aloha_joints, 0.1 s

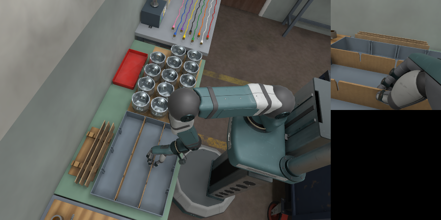R joints -26 76 128 -76 47, 404 210 60, 14 56 -82, 99 -16 6, 0, tips 15 42 123, 20 54 126, 4 57 125. Torso joints 825. Base. Camera 390 491 1069, 3 -51 -86, -96 -27 12
[-0.460, 1.326, 2.241, -1.327, 0.818, 0.00, 0.015, 0.042, 0.123, 0.020, 0.054, 0.126, 0.004, 0.057, 0.125, 0.825, 0.000, 0.000, 0.000]

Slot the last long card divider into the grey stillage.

[-0.458, 1.330, 2.239, -1.329, 0.817, 0.01, 0.015, 0.041, 0.123, 0.020, 0.055, 0.126, 0.004, 0.058, 0.125, 0.825, 0.000, 0.000, 0.000]
